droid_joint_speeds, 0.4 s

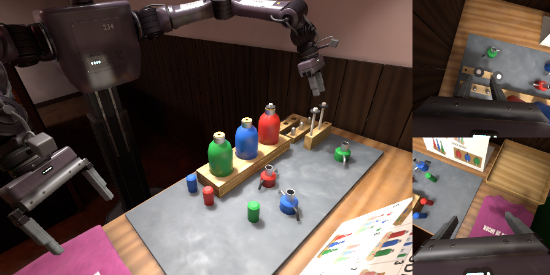R joints 115 49 -123 84 -50 13 -79, 647 -277 255, 39 22 -89, 48 -88 0, 110. L joints 107 58 -122 54 -56 15 -80, 637 562 232, 40 5 -91, 14 -99 0, 40. Torso joints 784. Base. Camera 1024 -270 585, -68 51 -53, 64 76 -8

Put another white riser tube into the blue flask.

[0.00, 0.00, 0.00, 0.01, 0.00, 0.00, 0.00, 0.00, -0.13, -0.12, 0.00, -0.22, 0.06, 0.06, 0.06, 0.64, 0.000, 0.000, 0.000, 0.000]
